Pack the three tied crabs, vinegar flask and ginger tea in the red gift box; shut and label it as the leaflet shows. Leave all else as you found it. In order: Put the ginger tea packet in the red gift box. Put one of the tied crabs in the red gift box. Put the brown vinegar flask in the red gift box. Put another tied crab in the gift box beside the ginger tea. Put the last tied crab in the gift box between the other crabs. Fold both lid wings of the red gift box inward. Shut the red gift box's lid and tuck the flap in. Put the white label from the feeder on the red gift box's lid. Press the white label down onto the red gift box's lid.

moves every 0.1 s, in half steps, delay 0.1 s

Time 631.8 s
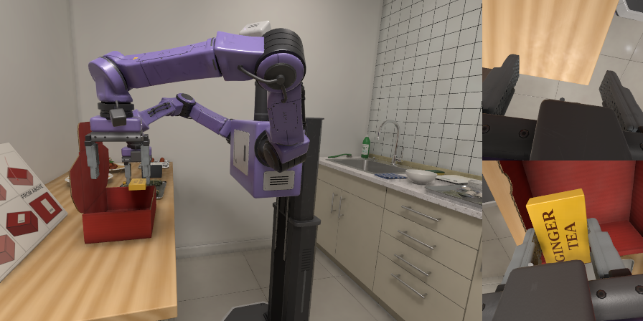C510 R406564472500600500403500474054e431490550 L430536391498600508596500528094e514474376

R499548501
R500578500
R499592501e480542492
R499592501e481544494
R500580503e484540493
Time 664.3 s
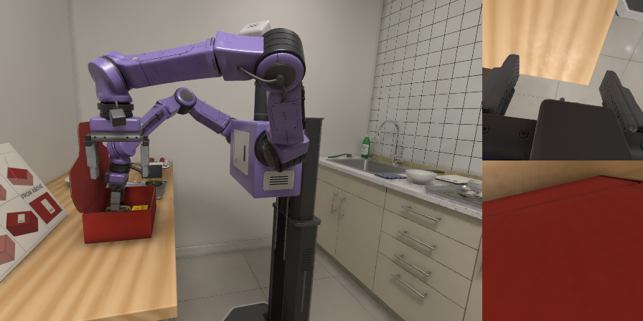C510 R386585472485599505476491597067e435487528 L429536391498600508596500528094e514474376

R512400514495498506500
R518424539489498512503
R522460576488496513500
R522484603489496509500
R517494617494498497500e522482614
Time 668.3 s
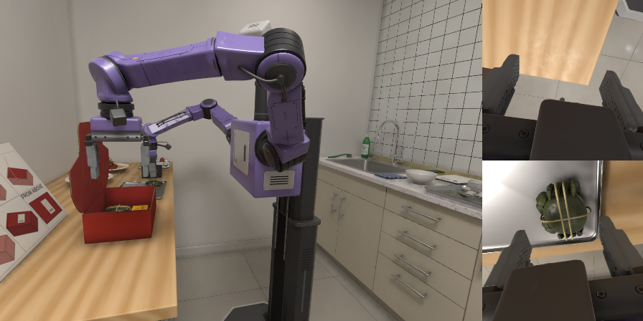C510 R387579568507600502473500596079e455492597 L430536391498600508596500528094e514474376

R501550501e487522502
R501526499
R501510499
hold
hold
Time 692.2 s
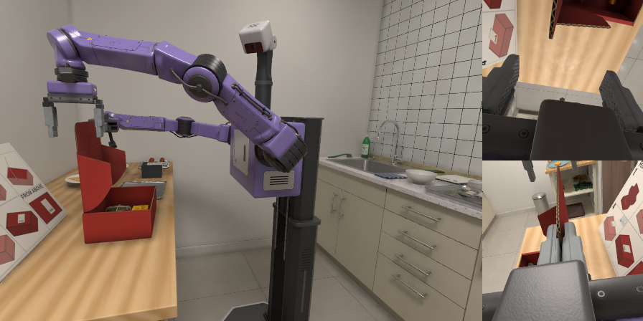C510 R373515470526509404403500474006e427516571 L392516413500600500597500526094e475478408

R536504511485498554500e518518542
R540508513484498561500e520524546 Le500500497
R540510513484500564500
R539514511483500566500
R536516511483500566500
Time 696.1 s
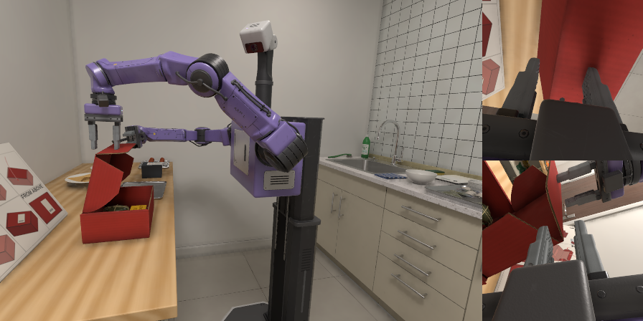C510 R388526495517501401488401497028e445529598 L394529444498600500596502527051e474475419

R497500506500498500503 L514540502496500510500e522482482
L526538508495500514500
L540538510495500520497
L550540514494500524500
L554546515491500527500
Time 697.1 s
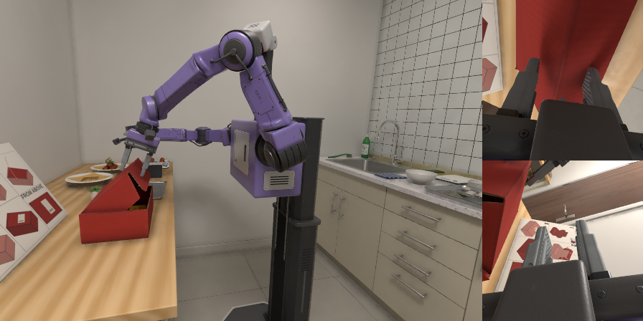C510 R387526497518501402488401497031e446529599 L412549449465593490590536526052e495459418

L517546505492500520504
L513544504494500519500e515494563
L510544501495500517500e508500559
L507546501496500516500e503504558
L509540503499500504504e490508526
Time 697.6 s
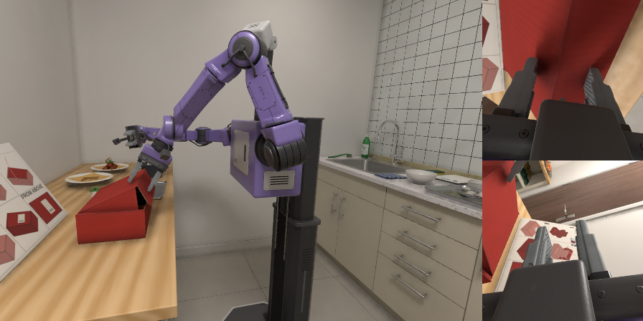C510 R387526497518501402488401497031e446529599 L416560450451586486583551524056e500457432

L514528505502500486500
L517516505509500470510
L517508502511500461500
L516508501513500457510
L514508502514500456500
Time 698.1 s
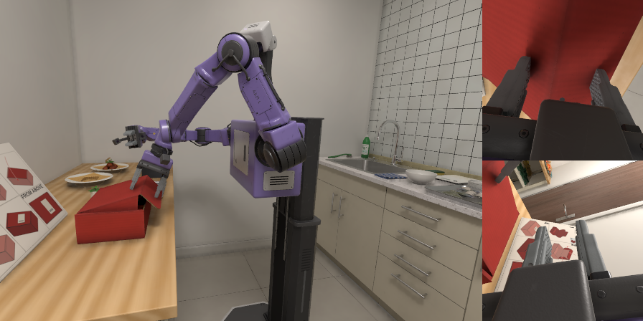C510 R387526497518501402488401497031e446529599 L419565451466593490590536526080e494460424

L513512504514500456500
L510518504513500457500
L509526503510500466500
L504530501506500479500
L503526500504500490500
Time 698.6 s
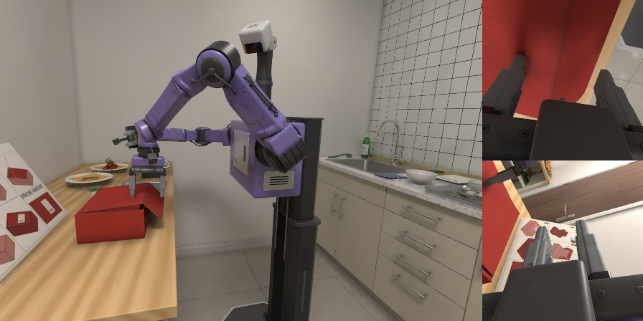C510 R387526497518501402488401497031e446529599 L422569452497600499596503528080e482470411

L501514501501500496500
L500498500
L500478500
L500450500
L500426500
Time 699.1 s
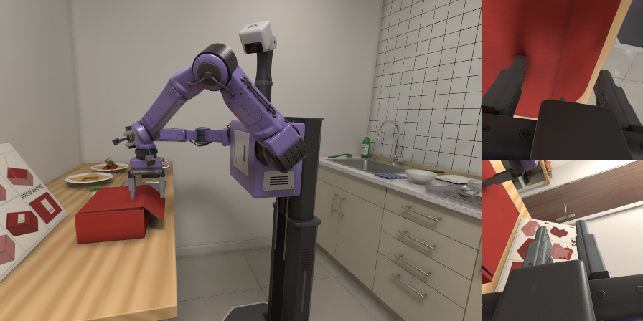C510 R387527497518501402488401497031e446529599 L421568452500600500596500528080e481471410

L503426500
L503438500
L500460500
L500480500
L500494500
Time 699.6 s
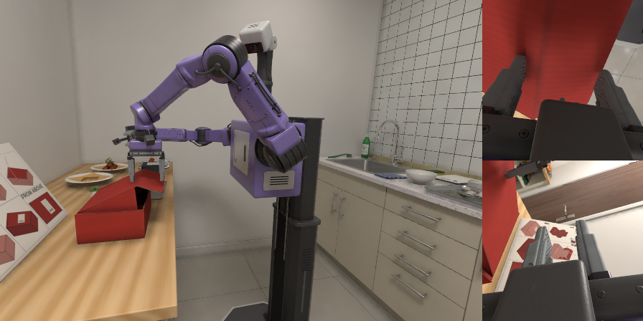C510 R387526497518501402488401497031e446529599 L422554452500600500596500528080e486467409

hold
L500500500
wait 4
L500502500
hold
hold
L500500500
hold
R501500499500500497500
R508508500502500483500
R518518501506500467500
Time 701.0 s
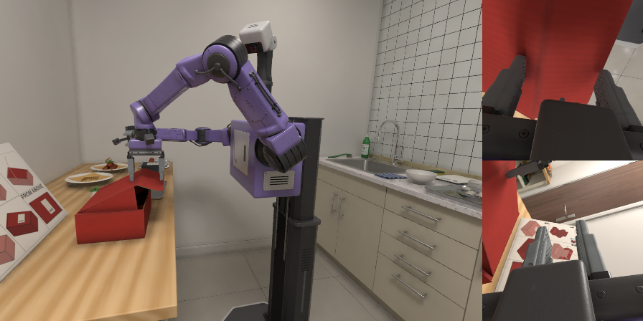C510 R387526497518501402488401497031e446529599 L422554452500600500596500528080e486467409

R528528502510500449500
R533532500512500437500
R537536502514500423500
R540538501517498412500
R540540501518498405500
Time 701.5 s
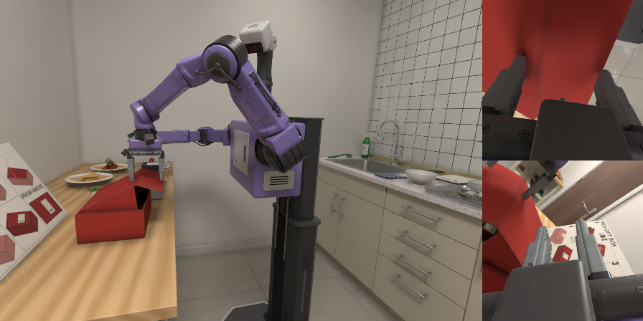C510 R393532497518501402449415490031e450529602 L422554452500600500596500528080e486467409

R540538501518498402500
R537538502518498402500
R537536502518498402500
R535536500518498402500e517506511
R537536502519498400503
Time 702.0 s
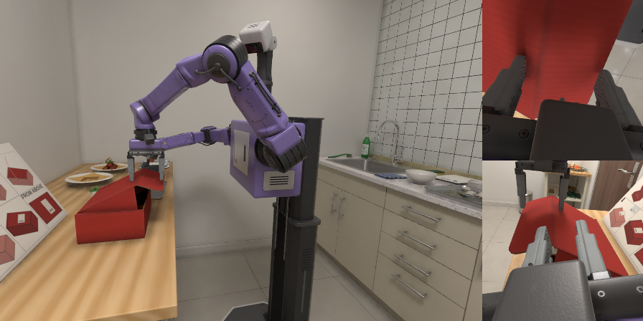C510 R402542498519499402404479481031e454528606 L422554452500600500596500528080e486467409

R537536502519498400500
R537536502518498402500
R540538501516498403500
R540540501517498406500
R537536502516498419500
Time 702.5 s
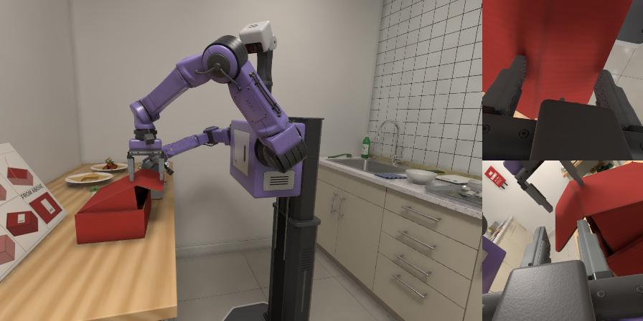C510 R411550498519498402420557483034e458528608 L422554452500600500596500528080e486467409

R533532500513498433500
R527528500509500446500
R523522499508500456500
R514514500506500473500
hold
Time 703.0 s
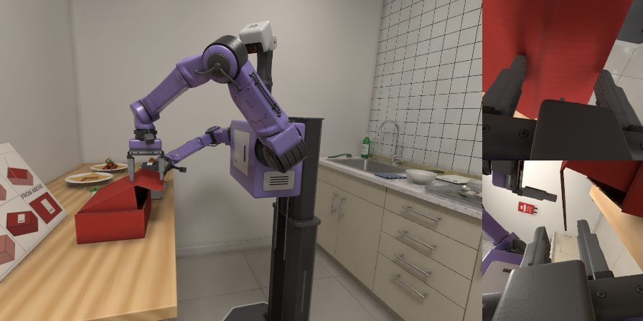C510 R418558498518497402462592490034e461529610 L422554452500600500596500528080e486467409

hold
hold
R504500481
R509500461
R511498444
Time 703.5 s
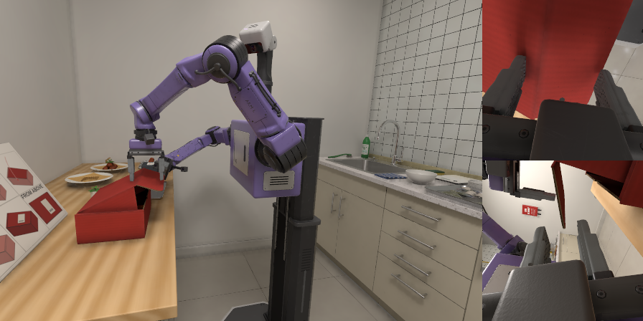C510 R419558496518497402466594491034e461529609 L422554452500600500596500528080e486467409

R511498442501500499500
R511498444
R508498453e477512484
R505498472e487514488
R502498489499500499466e496508496 Le496504493
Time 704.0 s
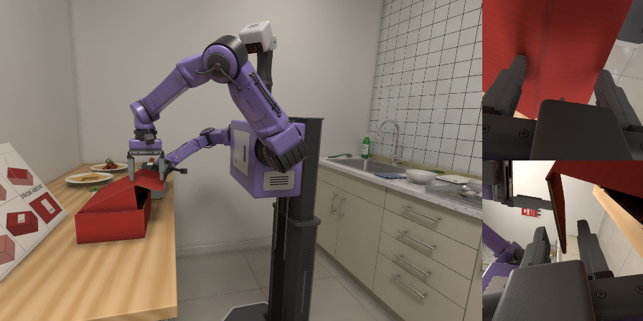C510 R422558484519497402467594491034e454531605 L422554452500600500596500528080e486467409

hold
hold
hold
L500496500
L500478500
R499500501500500503500 L499454504500500503495
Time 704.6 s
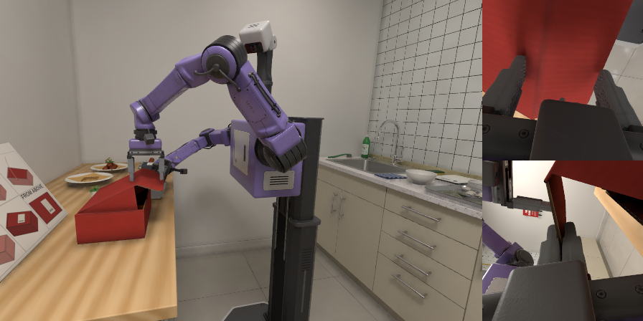C510 R422558483519497402467594491006e453532604 L422554452500600500596500528080e486467408

R493500499496500513500 L488438519496500516500
R487498496494500524500 L476436538491502530492
R480496495490500534500 L461458557487502543500
R477494495489500539500 L454484564486502547496
R474496492490500540500 L454512555487502543500
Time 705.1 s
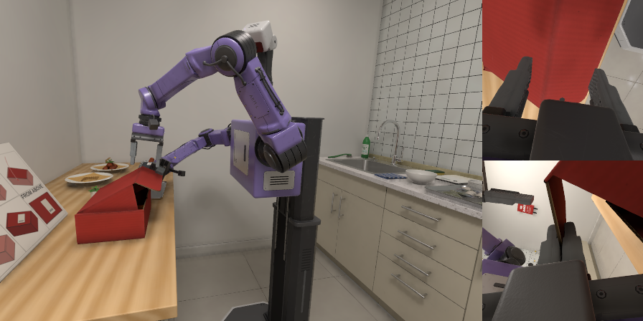C510 R420558483519496402458590488006e452532603 L419543456487599497595513527067e492462414

R473494491490502540500 L458528540491502536500
R474494492490502537500 L467538521495500523500
R477496492491502530500 L475538507498500511500
R486496495494500519500 L486526500
R493498496497500509500
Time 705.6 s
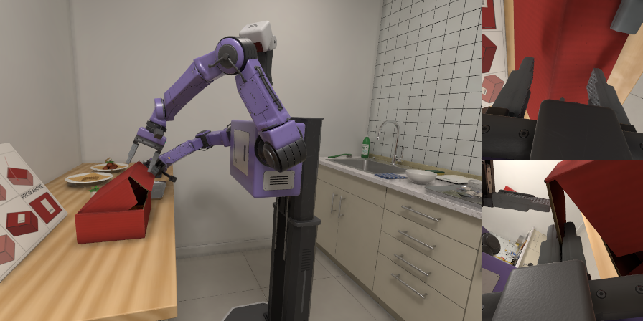C510 R414556481521494402431570481006e448534600 L409548466460591489588541524063e492461429

L499502499
hold
hold
hold
R500500500500502500514
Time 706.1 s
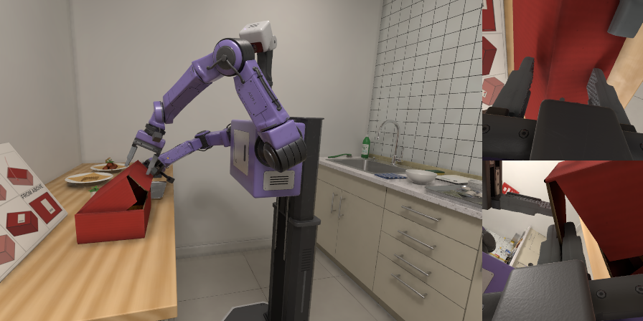C510 R413556481521494402429567480006e448534600 L408550466460591489588542524063e491461429

hold
hold
hold
R499500504
R494502527
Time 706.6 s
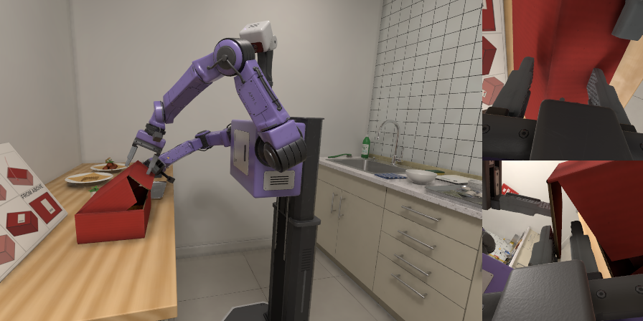C510 R413556481520494402428567481020e448534600 L408549466460591489588541524063e491461429

R486504556
R473506584503498503500
R458506595507494510505
R430504560522488523500 L496506499
R406500516535482536504 L492510500500500500497
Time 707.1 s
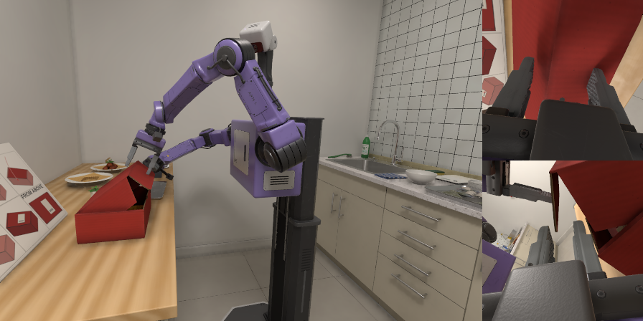C510 R407557497522497403426565481025e453532604 L408549466460591489588541524063e491461429

R390498477544478544500e417484428 L492512500
R388498464547478546504e411478411
R388496461547480546500e414470398 Le498500496
R390492463548480548504e420456387
R388496461548480548500e426454368
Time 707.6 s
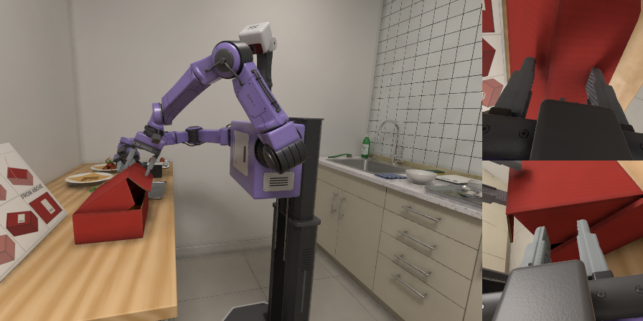C510 R382557493532539414410542486037e437528588 L407551466460591489588541524060e490463429

R390502457548480548503
R399516441547480546500
R415530424543480545500 L499500499
R447550407537484540500
R474564399531488531500
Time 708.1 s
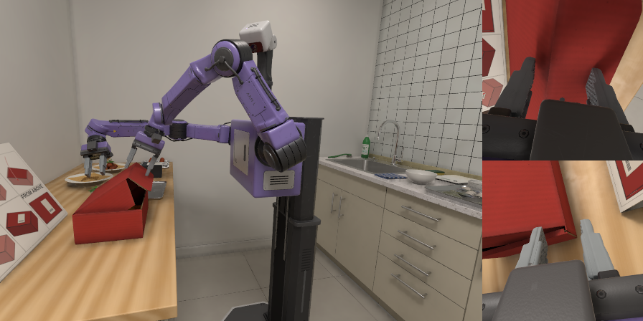C510 R361559482525574437403516481040e423519553 L407551466460591489588541524060e490462429

R492574400524490525500
R501576408519492521500
R510572427512494514500
R515562449506498508500
R523544472
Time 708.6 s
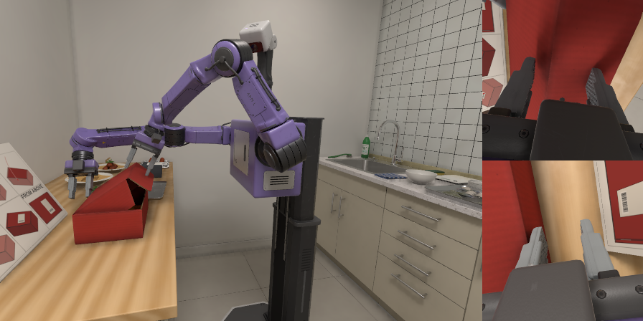C510 R359577460514588454404502474040e425523526 L407551466460591489588541524060e490462429

R527526489 L497502500
R523512499 L493508499500500503500
L489514498500500503497
L487520496499502504500
L484518496499500504497
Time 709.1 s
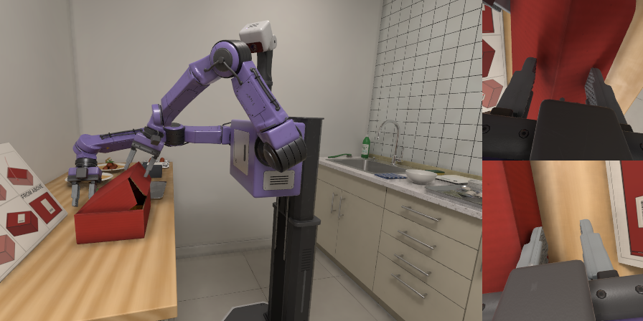C510 R363581459513588455403501474039e424523532 L406552466460591489588541524058e489462430

L489514498
L493506499500500503500
hold
hold
L499514499499500507500
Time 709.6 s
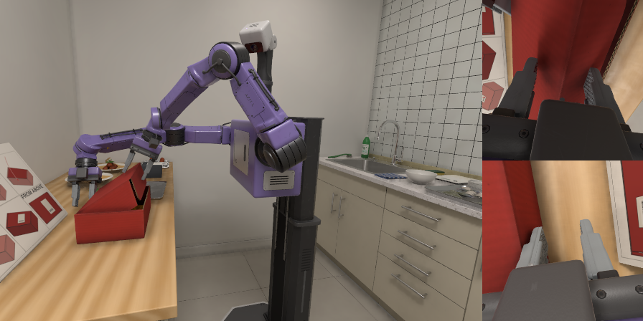C510 R363581459513588455403501474039e424523532 L405554466459590489587543523055e488463431

L501528501496500513500e505500524
L504538501495500517500e504502528
L506540503496500516503e502502527
L506538503496500513500e497506521
L506534503499500507503e488510508
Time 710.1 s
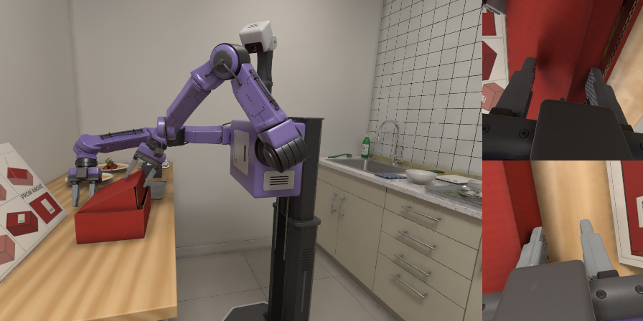C510 R363581459513588455403501474039e424523532 L406561466451586487583551522059e488463435

L509524503503500491500e475514474
L513514504508500474509e464522445
L516508504510500463500e456530429
L519506504511500459509e457538432
L516506504511500459500
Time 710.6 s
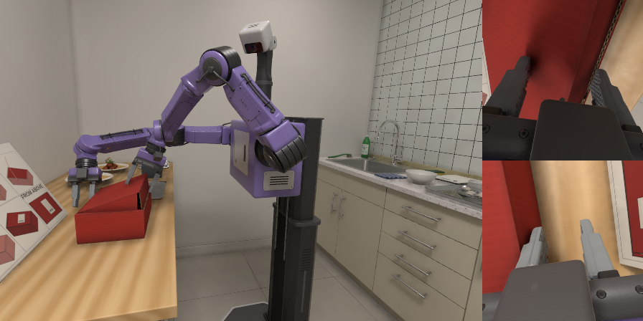C510 R363582458513588455403501474040e423523532 L409566467465593490590537524080e482467428

L514510505511500459500
L510516504513500460500
L509522503511500461500
L506528503509500473500
L504528501504500484500
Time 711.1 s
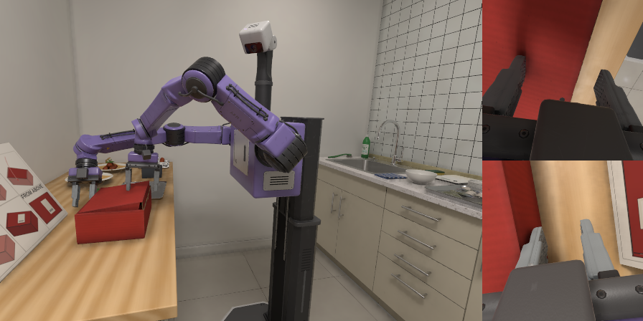C510 R363582458513588455403501474040e423523532 L411569467496600499596504526080e472478418

L501520501
hold
hold
hold
L500488500
L500474500
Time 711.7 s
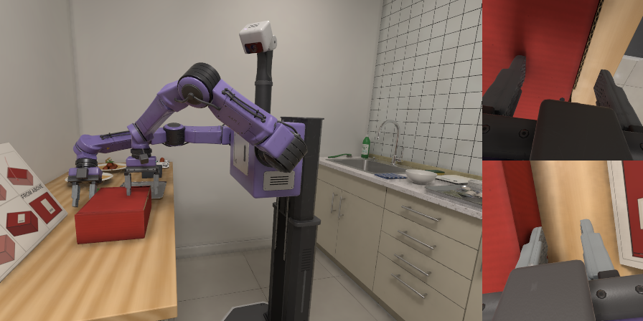C510 R363582458513588455403501474040e423523532 L412572467500600500597500526080e470482418

L500464500
L501468501
L500480500
hold
L500498500
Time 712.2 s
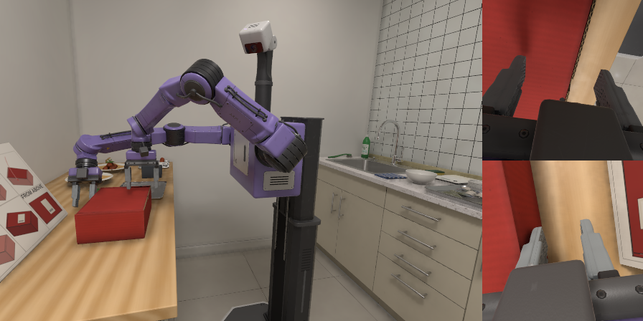C510 R363581458513588455403501474040e423523532 L412566468500600500597500526080e472479418

hold
hold
hold
R492478509 L500474500
R484454520 L500448500
R478424532 L500432500e517480491
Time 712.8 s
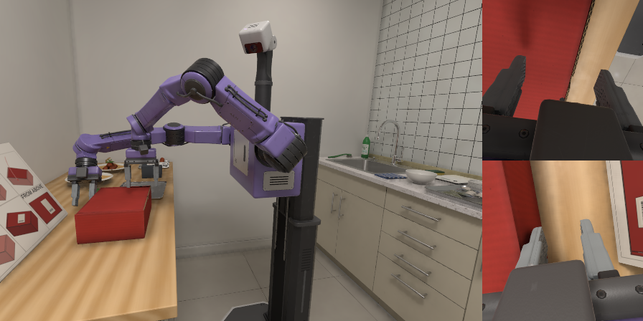C510 R363581459513588455403501474040e424523532 L412564468500600500597500526080e472479418

R483408542499502499500e498466523 L503438500
R499408554491512492500e496460575 L501460499
R519418564481522485500e496464627
R539438572472532477500e509478664
R551452575466538471500
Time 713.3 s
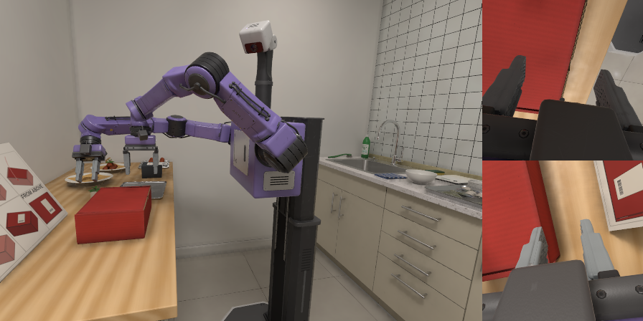C510 R362560470513584447402505483040e423514545 L412553467500600500597500526080e475475417

R553464572465540470500
R550466563466538471500
R543472551474530475500
R531480537480522481500
R518490522488512489500
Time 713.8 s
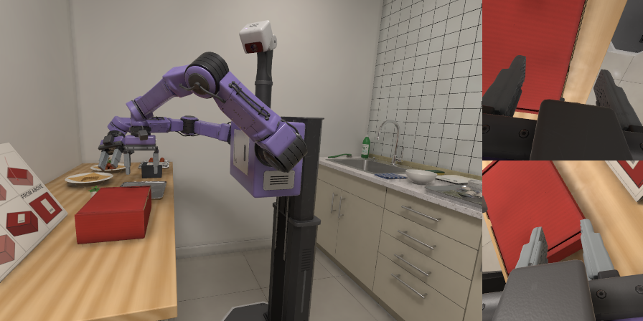C510 R373552486510565425403524508040e431514579 L412553468500600500597500526080e475475417

R507498510494506495500
hold
hold
hold
B500500498
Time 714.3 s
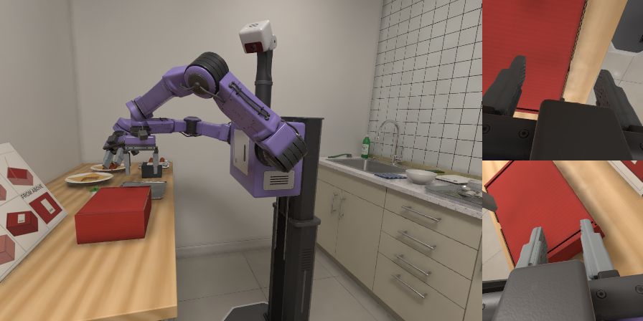C510 R374551488509562422405528511040e434515584 L412553467500600500597500526080e475475417

B497500490
B492500475
L502498504 B487500458
R504496507 B483501444
B481501435
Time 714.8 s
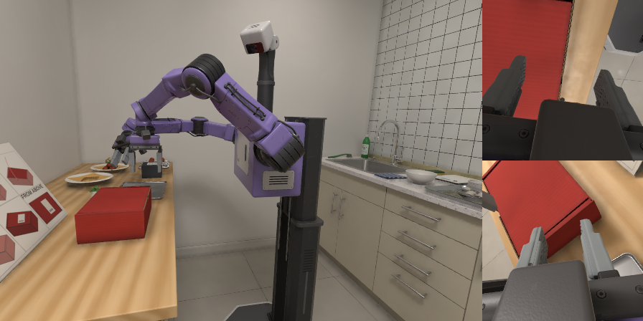C510 R377551498504562422406528517040e443515591 L413553475500600500598500520080e473475421

R502498504 B480501432
L500500500 B480501436
R500500497 B482501443
B487501455
R500500497 L500500497 B492500472
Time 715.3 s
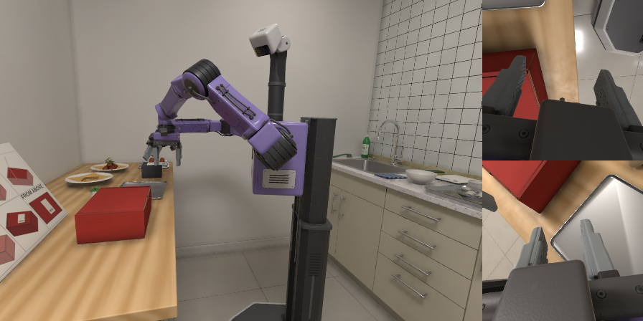C510 R395551538484562423413528541040e479515610 L424553508500600500600500494080e468475438

R496502496 B496500489
R494502492 L496502493
hold
L500500497
hold
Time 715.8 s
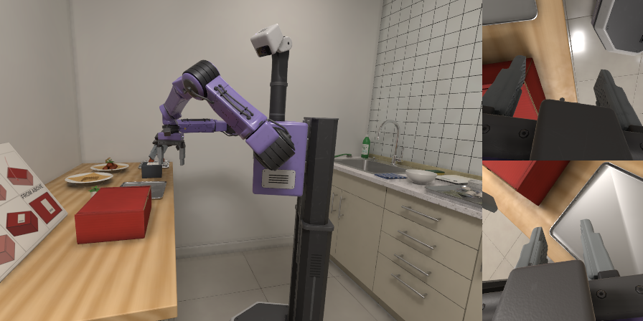C510 R398551542481562424414528544040e487515613 L426553511500600500600500491080e468475442

hold
hold
hold
R497508497501508496500 L486492474500496503500
R494518497504516493500 L474484449500492506503
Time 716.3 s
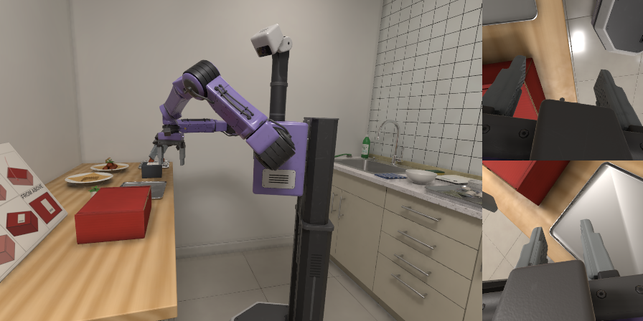C510 R398551542481562424415528544040e487515612 L426553511500600500600500491080e468475442

R489532500505532488500 L458474419499488510500
R485542505505546486500 L450470401499484513506
R479548516502562486500 L444466393499482513500
R476546532498570490497 L444466390499482513500e517488431
R472534553490574496500 L444466390496482513500e517492434
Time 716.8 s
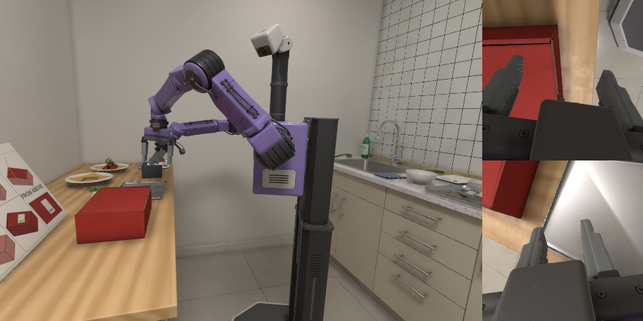C510 R394560544464567435438534570040e489513614 L415547490491600499600509503086e471471430

R471520569483574503500 L442466389498482514504
R473502584473572511500e553488528 L442466389498482514500
R478488591467566515500e556492528 L442468392499484513503
R485478593461554518500 L450470401498484511500
R488474590460546517500 L455472414499486510500
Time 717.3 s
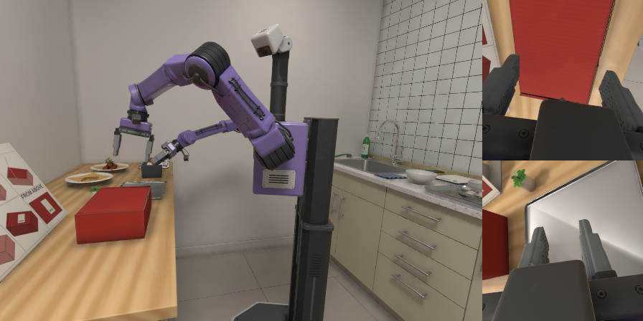C510 R388562562428553455482548586037e500510619 L402539465481598497597519516093e475470415

R493474592457540517500 L461476425497488509500
R498472602448538517500e549504518 L465480435497490509500e507500487
R506476617440536518497e555522521 L474484449497492506500e505504483
R514484628434532515500 L485490472499494504500
R523494631431526512500
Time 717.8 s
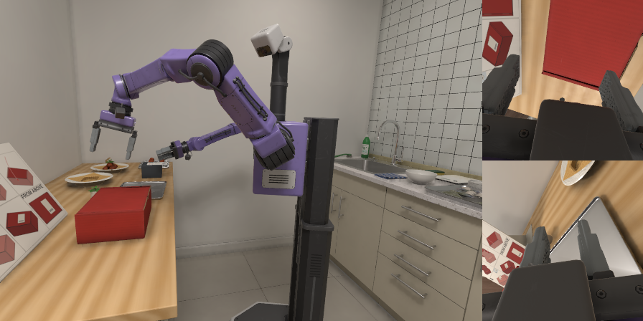C510 R388556586410525465498578562034e512511624 L393534449476597494594525524093e478470409

R530504635430520508500
R536510632431516504500
R540510619438510502500e539532509
R536506596449508499500e531528505
R526502568465504500500e526524505
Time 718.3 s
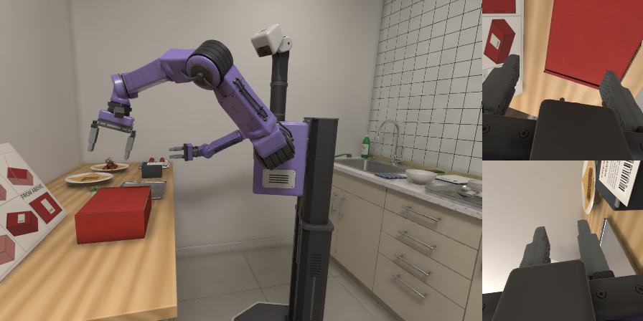C510 R395557613405505470499598518034e523518627 L393534449475597493593526525093e477471408

R516500542479502499500e516514501
R508500518e506506500
Re504502501
R500498500
hold
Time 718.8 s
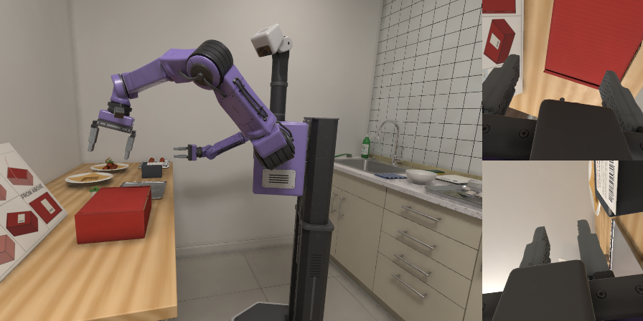C510 R399558623404500472500600500034e526521628 L393534449475597493593526525093e477471408

hold
R492520509
R485544516500502500500
R473572524
R463582525
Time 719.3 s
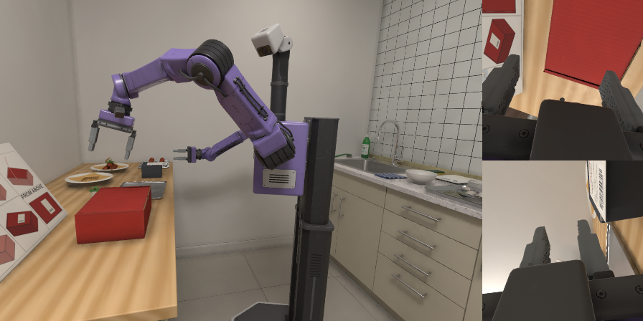C510 R397563625404500472500600500034e521518627 L393534449475597493593526525093e477471408

R451568514
R446546502
R446522491500502500500
R454510487
R470502491
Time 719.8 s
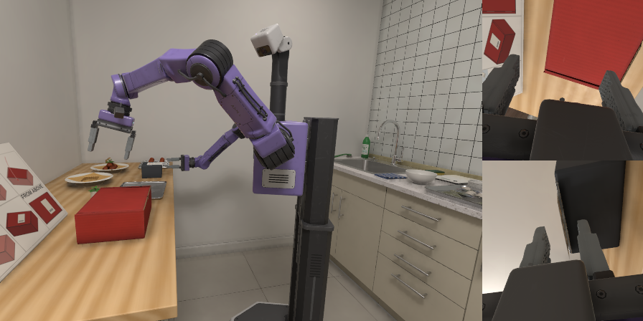C510 R386575627404500472500600500034e499519620 L393534449475597493593526525093e477471408

R487500496
hold
hold
hold
R500500500500500500466
